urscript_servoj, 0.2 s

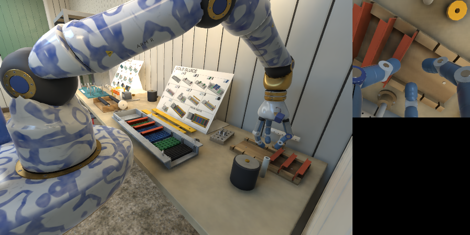R joints 37 58 33 67 -40 63 -90, 616 -234 72, 0 -14 -99, -1 99 -14, 33, tips 0 -25 147, 21 12 147, -21 12 147. Torso joints 579. Base. Camera 60 -398 348, 59 71 -38, 78 -63 4
servoj([0.6414, 1.0199, 0.5711, 1.1634, -0.6943, 1.0989, -1.5626])
rq_move(196)
set_thumb([0.000, -0.025, 0.147])
set_index([0.021, 0.012, 0.147])
set_middle([-0.021, 0.012, 0.147])
set_torso([0.579])
set_base([0.000, 0.000, 0.0000])

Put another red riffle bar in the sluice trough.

servoj([0.6276, 1.0867, 0.5604, 1.0342, -0.7016, 1.1298, -1.6165])
rq_move(195)
